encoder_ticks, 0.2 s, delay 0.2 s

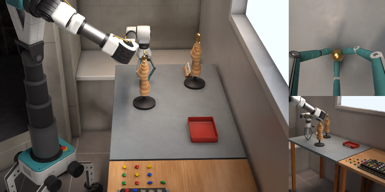R joints 40 52 -60 100 59 -83 -81, 524 -327 26, 0 0 -100, -54 84 0, 31, tips 0 -22 199, 19 11 200, -18 10 200. Torso joints 482. Base. Camera -1046 -1783 1285, 62 57 -54, 68 -73 0
2498,2636,1363,3185,2717,1105,1131,31,0,-22,199,19,11,200,-18,10,200,482,0,0,2048

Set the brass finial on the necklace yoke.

2498,2636,1363,3185,2716,1105,1131,12,0,-18,199,14,9,198,-12,7,198,482,0,0,2048
